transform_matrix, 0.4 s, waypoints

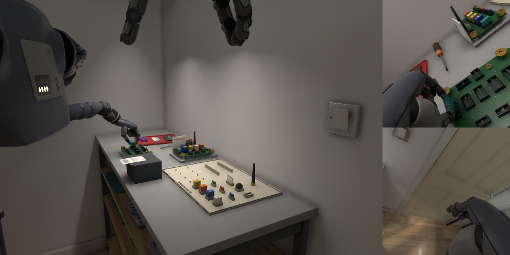R 400 -270 454, 0 0 -100, 100 0 0, 96, tips 15 -12 123, 21 106 124, 4 106 125, -13 107 122, -28 104 102. L 170 724 56, 11 4 -99, -92 -37 -12, 5, tips 16 -37 122, 14 -70 125, 7 -43 65, -10 -40 58, -21 -40 53. Base. Camera 389 -574 414, 6 97 -21, 100 -6 0
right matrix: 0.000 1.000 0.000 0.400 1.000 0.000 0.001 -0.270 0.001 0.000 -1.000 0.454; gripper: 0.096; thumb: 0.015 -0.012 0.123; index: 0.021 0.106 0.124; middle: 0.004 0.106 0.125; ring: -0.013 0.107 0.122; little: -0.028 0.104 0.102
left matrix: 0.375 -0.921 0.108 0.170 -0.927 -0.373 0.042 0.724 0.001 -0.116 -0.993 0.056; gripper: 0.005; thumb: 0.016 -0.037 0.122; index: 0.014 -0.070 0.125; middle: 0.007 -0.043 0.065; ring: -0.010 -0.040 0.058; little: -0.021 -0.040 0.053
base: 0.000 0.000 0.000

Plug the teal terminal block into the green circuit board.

left matrix: 0.379 -0.925 -0.017 0.167 -0.925 -0.379 -0.011 0.723 0.003 0.020 -1.000 0.060; gripper: 0.000; thumb: 0.021 -0.075 0.098; index: 0.028 -0.014 0.088; middle: 0.007 -0.044 0.063; ring: -0.010 -0.041 0.057; little: -0.021 -0.041 0.052
base: 0.000 0.000 -0.001
